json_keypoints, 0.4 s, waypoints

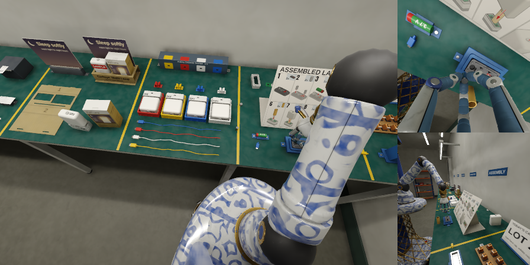R 498 -61 88, 0 0 -100, 32 -95 0, 9, tips 0 -11 147, 12 7 147, -10 6 146. Base. Camera -2 180 788, 42 21 -88, 44 -90 0
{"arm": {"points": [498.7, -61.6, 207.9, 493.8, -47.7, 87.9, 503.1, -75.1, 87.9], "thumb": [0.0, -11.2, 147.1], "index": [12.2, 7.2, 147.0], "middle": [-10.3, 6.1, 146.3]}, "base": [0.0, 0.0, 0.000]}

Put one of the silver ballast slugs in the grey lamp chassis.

{"arm": {"points": [515.4, -78.4, 185.2, 512.2, -68.8, 65.2, 518.8, -87.7, 65.2], "thumb": [1.0, -1.7, 142.1], "index": [0.2, -2.8, 139.5], "middle": [-1.8, 1.4, 141.7]}}
